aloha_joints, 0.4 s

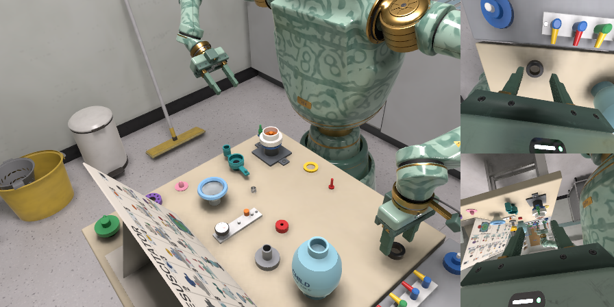R joints 78 81 -91 136 134 -42 -54, 334 -153 145, 0 84 -54, -100 0 1, 54. L joints 72 92 -83 113 106 -82 -53, 364 479 43, 0 -2 -100, 99 -15 0, 54. Torso joints 263. Base. Camera 881 707 712, -41 -66 -63, -80 59 -10
[1.249, 1.611, -1.444, 1.966, 1.857, -1.424, -0.933, 0.49, 1.367, 1.418, -1.581, 2.366, 2.337, -0.732, -0.949, 0.49, 0.263, 0.000, 0.000, 0.000]

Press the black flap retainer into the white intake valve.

[1.248, 1.608, -1.446, 1.963, 1.850, -1.420, -0.934, 0.49, 1.367, 1.417, -1.581, 2.365, 2.337, -0.732, -0.949, 0.49, 0.263, 0.000, 0.000, 0.000]
